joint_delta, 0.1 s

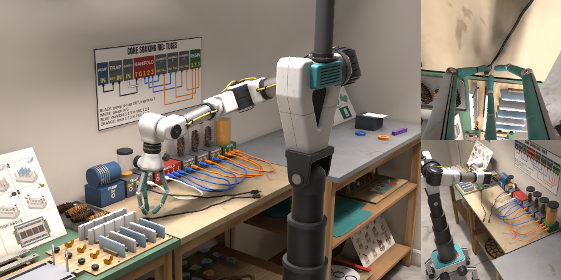R joints 71 -3 -98 87 68 -78 -65, 476 225 889, 3 7 -100, -93 37 -1, 19, tips 0 -16 200, 14 8 199, -14 8 200. Torso joints 477. Base. Camera -890 1451 1634, 64 -72 -26, -75 -66 0

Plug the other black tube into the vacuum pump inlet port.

R482503487493483516505501t500499500i500500500m500501500 B500500500
